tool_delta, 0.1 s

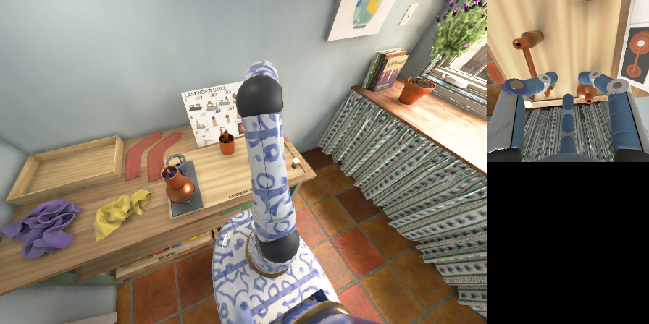R 81 532 604, -1 100 0, 28 0 96, 35, tips 0 -26 147, 22 13 147, -22 13 147. Base. Camera 714, 0 80 60, 100 0 0

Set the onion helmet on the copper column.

R474546516499500500501i500500500m500500500 B500500500
